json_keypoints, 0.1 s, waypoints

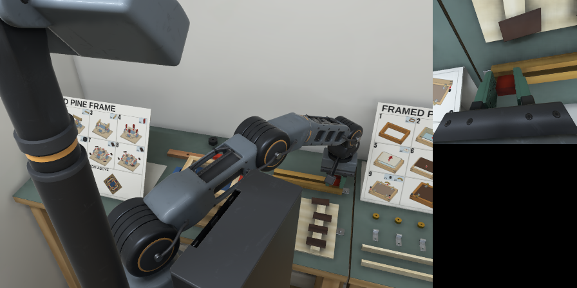R -154 -591 57, 1 -3 -100, 97 24 0, 30. Base. Camera -335 312 882, 44 -65 -61, -85 -53 -4
{"arm": {"points": [-155.0, -587.4, 177.3, -178.1, -597.2, 57.4, -129.9, -585.1, 57.4]}, "base": [0.0, 0.0, 0.000]}

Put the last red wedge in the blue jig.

{"arm": {"points": [-155.8, -586.9, 177.1, -164.0, -593.5, 57.2, -144.1, -588.8, 57.3]}}
